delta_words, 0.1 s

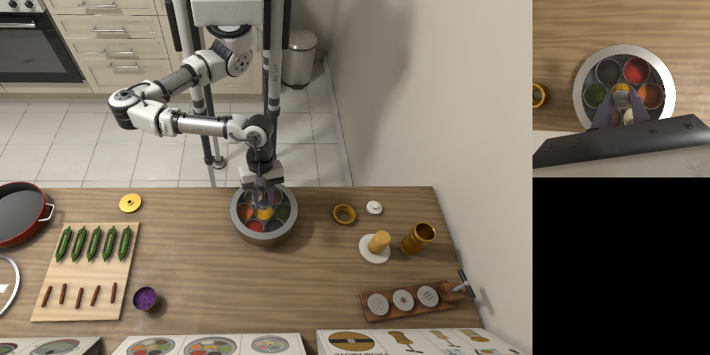R 10 785 440, 8 93 -35, -97 -1 -23, 29. Base. Camera 883, 2 83 56, 100 -2 0

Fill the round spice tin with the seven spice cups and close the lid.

R away 1 close 29 B500500500
